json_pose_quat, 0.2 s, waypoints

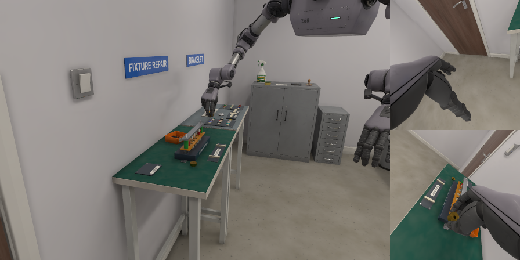R 262 -431 145, 0 0 -100, 88 47 0, 20, tips 15 30 124, 22 64 125, 5 65 125, -12 43 56, -28 40 51. L 382 348 206, 0 0 -100, -100 0 0, 96, tips 15 12 123, 26 -105 124, 5 -106 125, -16 -106 122, -40 -102 103. Base. Camera 1158 557 476, -59 -75 -30, -79 62 1
{"right": {"position": [0.262, -0.431, 0.145], "rotation": [0.001, 0.514, 0.858, -0.001], "gripper": 0.020, "thumb": [0.015, 0.030, 0.124], "index": [0.022, 0.064, 0.125], "middle": [0.005, 0.065, 0.125], "ring": [-0.012, 0.043, 0.056], "little": [-0.028, 0.040, 0.051]}, "left": {"position": [0.382, 0.348, 0.206], "rotation": [0.000, -0.707, 0.707, 0.000], "gripper": 0.096, "thumb": [0.015, 0.012, 0.123], "index": [0.026, -0.105, 0.124], "middle": [0.005, -0.106, 0.125], "ring": [-0.016, -0.106, 0.122], "little": [-0.040, -0.102, 0.103]}, "base": [0.000, 0.000, 0.000]}

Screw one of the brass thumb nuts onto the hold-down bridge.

{"right": {"position": [0.270, -0.433, 0.145], "rotation": [0.000, 0.426, 0.905, -0.001], "gripper": 0.005, "thumb": [0.018, 0.055, 0.114], "index": [0.021, 0.053, 0.122], "middle": [0.005, 0.052, 0.120], "ring": [-0.012, 0.042, 0.056], "little": [-0.027, 0.039, 0.051]}, "left": {"position": [0.381, 0.348, 0.206]}}
